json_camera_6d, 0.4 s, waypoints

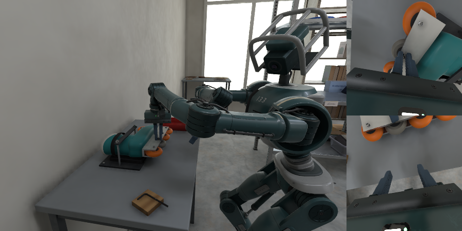R 85 92 793, -49 79 37, 20 -31 93, 63. L -65 96 825, 0 95 30, -100 1 -2, 9. Base. Camera 438, -1 -95 -30
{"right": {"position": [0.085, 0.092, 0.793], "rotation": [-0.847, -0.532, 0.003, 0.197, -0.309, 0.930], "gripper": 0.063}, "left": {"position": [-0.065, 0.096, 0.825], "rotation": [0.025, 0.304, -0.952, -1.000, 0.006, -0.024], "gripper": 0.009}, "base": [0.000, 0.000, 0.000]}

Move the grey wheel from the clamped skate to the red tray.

{"right": {"position": [0.085, 0.092, 0.793], "rotation": [-0.847, -0.532, 0.003, 0.197, -0.309, 0.931], "gripper": 0.063}, "left": {"position": [-0.065, 0.091, 0.824], "rotation": [0.025, 0.307, -0.951, -1.000, 0.007, -0.024], "gripper": 0.000}, "base": [0.000, 0.000, 0.000]}
